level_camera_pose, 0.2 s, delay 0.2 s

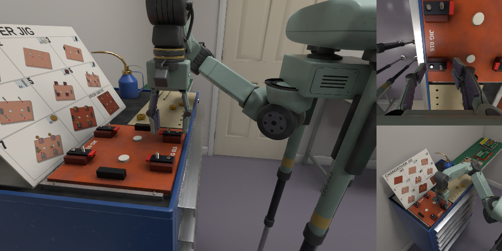R -38 202 427, 0 100 0, -99 0 11, 60. Base. Camera 260, 1 43 90, 100 -3 0
R491550357500600500401500511060 B500500500

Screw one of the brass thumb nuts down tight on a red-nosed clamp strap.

R491544360500600500400500505034
